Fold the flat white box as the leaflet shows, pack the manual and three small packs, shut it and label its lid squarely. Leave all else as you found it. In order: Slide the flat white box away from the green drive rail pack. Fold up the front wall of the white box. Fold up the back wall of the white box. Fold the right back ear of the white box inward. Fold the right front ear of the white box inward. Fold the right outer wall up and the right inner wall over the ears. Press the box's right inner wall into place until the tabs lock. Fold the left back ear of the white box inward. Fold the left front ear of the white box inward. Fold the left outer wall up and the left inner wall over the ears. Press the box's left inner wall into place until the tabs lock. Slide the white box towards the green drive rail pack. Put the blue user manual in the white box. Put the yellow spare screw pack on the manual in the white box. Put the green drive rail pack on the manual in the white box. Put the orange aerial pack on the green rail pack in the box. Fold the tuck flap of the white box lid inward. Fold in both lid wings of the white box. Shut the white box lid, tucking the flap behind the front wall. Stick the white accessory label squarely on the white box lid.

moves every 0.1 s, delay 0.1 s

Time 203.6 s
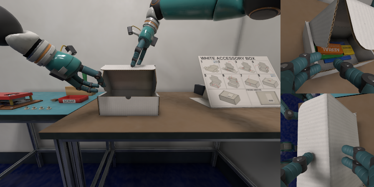C512 R494492353459591492500509600050t500466646i512533647m488533647e567461306 L457511337551558564586464464020t500519646i512482647m488482646e370496256 E500512

R501514496510500499500 L466488495494506495500t500503500i500497500m500497501
R502517495513500500500t500499499 L485487496485498485500
R501518493514500500500 L505488496476491478500m500497500
R501519493514500500500 L514491496472488476500
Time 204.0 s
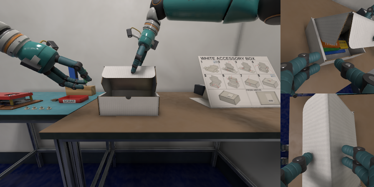C512 R494498351459591509500491600051t500465645i512533647m488534647e577465305 L450506334562558552577441474025t500522646i512479647m488479647e365488250 E500512

R501519494515500500500 L516493497471487476500
R500520495515500500500 L515497497471486477500
R500521496515500500500t500501500 L513499498471485478500
R500520496514500500500m500499500 L512500500470485478500
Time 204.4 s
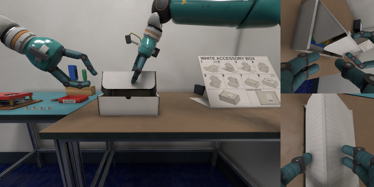C512 R494505349459587526500471596052t500465645i512533647m488534647e583468303 L456504333571555543555418515026t500522646i512479647m488479646e367491253 E500512

R500518495511500500500 L511501501470485479500
R500514495503500499500 L509501502470486480500
R501510497494501497500t500500501i500501500m500501500 L507500502473487483500
R501505500485502494500m500499500 L505500502480490487500
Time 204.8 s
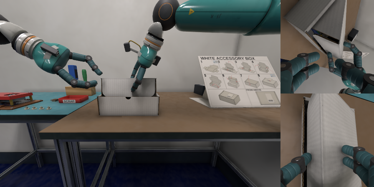C512 R494511346460585535500461592053t500464645i512533647m488535646e588471302 L461504333579549536521423560026t500522646i512479647m488479646e369494256 E500512

R501502501478502493500t500499500i500503500m500500501 L504500502487493491500
R501501497474502496500m500499500
R501503493474501498500i500503500m500499500
R501506491478500499500t500499500 L500500500500500500500
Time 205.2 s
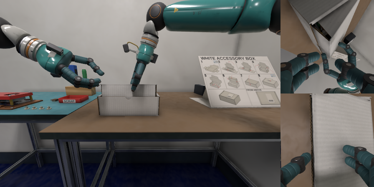C512 R495512345467594508500492600058t500463646i512535647m488540647e579469304 L463504333581546535507432573026t500522646i512479647m488479646e370496256 E500512

R500509490483500500500
R499513492489500500500m500495500
R499514494494500500500m500495500
R500509496
